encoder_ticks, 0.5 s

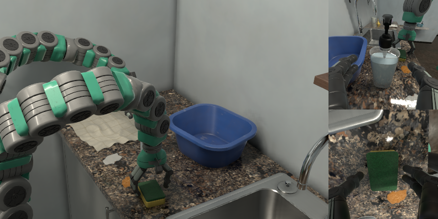R joints -5 3 20 28 -44 22 -146, 486 -276 952, 0 0 -100, -97 25 0, 81, tips 0 -50 146, 12 48 146, -12 48 146. L joints -32 8 34 17 13 25 -12, 619 -37 1085, -3 -94 -34, -100 3 0, 107, tips 0 61 147, 12 -62 147, -12 -63 147. Camera -149 -1174 1817, 53 71 -47, 81 -59 3
1993,2080,2275,2363,1548,2299,386,81,0,-50,146,12,48,146,-12,48,146,1688,2144,2432,2245,2196,2335,1908,107,0,61,147,12,-62,147,-12,-63,147

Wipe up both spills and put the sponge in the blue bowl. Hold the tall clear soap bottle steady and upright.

2003,2084,2273,2368,1543,2290,390,77,0,-47,146,12,47,146,-12,47,146,1700,2166,2432,2266,2345,2321,1776,97,0,60,146,12,-59,147,-12,-59,147
